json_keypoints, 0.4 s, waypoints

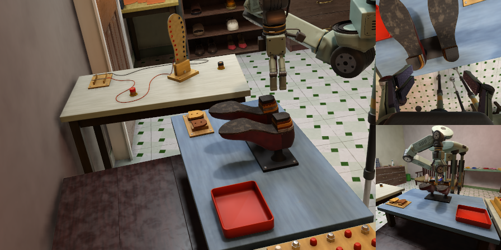R 473 185 234, 0 0 -100, 8 -100 0, 106. Base. Camera 474 1364 757, 21 -85 -48, -98 -16 -13
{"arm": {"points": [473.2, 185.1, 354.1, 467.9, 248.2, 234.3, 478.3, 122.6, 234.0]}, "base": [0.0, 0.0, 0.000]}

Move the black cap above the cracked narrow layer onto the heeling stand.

{"arm": {"points": [512.4, 144.9, 312.3, 498.0, 186.5, 192.2, 526.7, 103.2, 192.3]}, "base": [0.0, -0.1, 0.000]}
